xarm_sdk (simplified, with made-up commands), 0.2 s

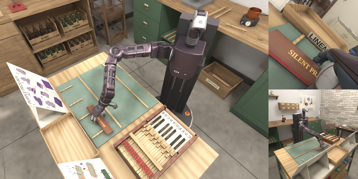R 574 -389 21, 2 -1 -100, 90 -44 3, 54, tips 13 6 105, 20 73 105, 5 73 105, -8 34 55, -18 33 50. Base. Camera 948 22 967, -57 -25 -78, -41 91 0
arm.set_servo_cartesian([574.2, -388.8, 20.7, 178.6, 0.1, 63.7])
arm.set_gripper_position(571)
arm.move_thumb(12.6, 6.2, 104.5)
arm.move_index(20.2, 72.9, 105.4)
arm.move_middle(5.1, 73.0, 104.8)
arm.move_ring(-8.2, 34.3, 55.3)
arm.move_little(-18.0, 32.9, 49.9)
base.move(0.0, 0.0, 0.0)

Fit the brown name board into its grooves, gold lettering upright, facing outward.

arm.set_servo_cartesian([579.8, -390.8, 21.8, 178.6, 0.1, 63.8])
arm.set_gripper_position(584)
arm.move_thumb(12.6, 5.5, 104.6)
arm.move_index(20.1, 73.0, 105.1)
arm.move_middle(5.1, 72.8, 104.8)
arm.move_ring(-8.2, 34.3, 55.4)
arm.move_little(-17.8, 32.9, 49.9)
base.move(-0.1, -0.1, 0.0)
